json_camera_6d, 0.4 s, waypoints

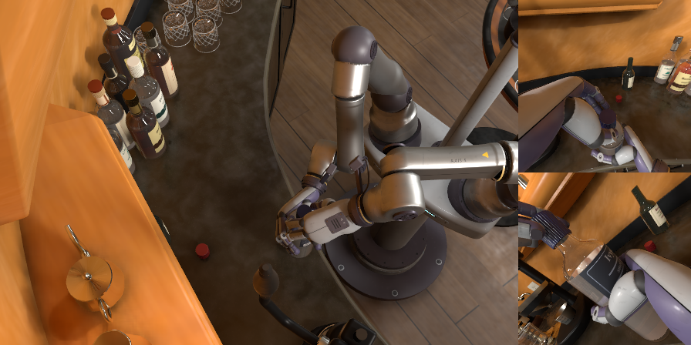R 104 181 1207, 20 95 -25, -98 19 -7, 37, tips 16 15 135, 24 71 137, 6 66 136, -14 75 133. L 99 93 1099, -25 -1 97, 82 -53 21, 42, tips 19 -22 137, 25 -80 137, 6 -81 137, -11 -28 79. Camera 2199, -2 -43 -90
{"right": {"position": [0.104, 0.181, 1.207], "rotation": [0.017, -0.260, -0.965, -0.980, 0.188, -0.068], "gripper": 0.037, "thumb": [0.016, 0.015, 0.135], "index": [0.024, 0.071, 0.137], "middle": [0.006, 0.066, 0.136], "ring": [-0.014, 0.075, 0.133]}, "left": {"position": [0.099, 0.093, 1.099], "rotation": [-0.512, -0.848, -0.139, 0.821, -0.530, 0.213], "gripper": 0.042, "thumb": [0.019, -0.022, 0.137], "index": [0.025, -0.080, 0.137], "middle": [0.006, -0.081, 0.137], "ring": [-0.011, -0.028, 0.079]}}

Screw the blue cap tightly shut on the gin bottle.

{"right": {"position": [0.104, 0.181, 1.207], "rotation": [0.017, -0.254, -0.967, -0.979, 0.191, -0.067], "gripper": 0.022, "thumb": [0.018, 0.041, 0.132], "index": [0.024, 0.059, 0.134], "middle": [0.005, 0.059, 0.133], "ring": [-0.016, 0.070, 0.132]}, "left": {"position": [0.099, 0.090, 1.099], "rotation": [-0.785, -0.559, -0.268, 0.453, -0.812, 0.367], "gripper": 0.042, "thumb": [0.017, -0.022, 0.137], "index": [0.025, -0.080, 0.138], "middle": [0.005, -0.081, 0.138], "ring": [-0.011, -0.030, 0.087]}}
